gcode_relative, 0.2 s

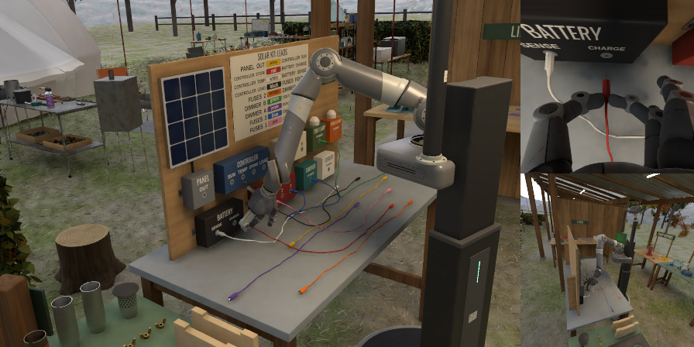R 479 470 57, 48 15 -87, 29 -96 0, 6, tips 0 -17 158, 30 93 177, 0 12 161, -30 92 177. Base. Camera -923 1364 851, 78 -53 -33, -57 -82 -4

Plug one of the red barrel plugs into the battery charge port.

G91 G1 X14.3 Y4.0 Z-5.1 A0.3 B0.1 C-0.5 S0.0
M100 (thumb) 0.0 -0.9 -0.2
M100 (index) 0.0 0.3 -1.2
M100 (middle) 0.0 1.2 0.2
M100 (ring) 0.0 1.9 -0.4
